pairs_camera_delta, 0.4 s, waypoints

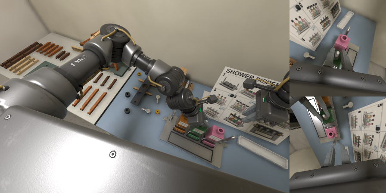R 380 75 438, 0 53 85, 44 -76 47, 18. L 274 110 528, 71 48 51, -19 84 -51, 21. Base. Camera 676, 0 -53 -85

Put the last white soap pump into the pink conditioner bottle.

R: position x=-14 y=-11 z=+14 rotation rx=+0.6 ry=-5.1 rz=-7.7 | L: position x=-15 y=-10 z=-11 rotation rx=+0.0 ry=-0.4 rz=+0.3 | base forward=+0 left=+0 turn_left=+0.0
